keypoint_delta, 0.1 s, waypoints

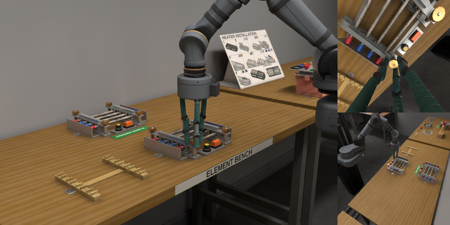R 72 429 1131, 0 100 1, 79 -1 61, 31. Base. Camera 487, 0 29 96, 100 1 0

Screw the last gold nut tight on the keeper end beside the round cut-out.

R500500501499500502502500497 B500500500
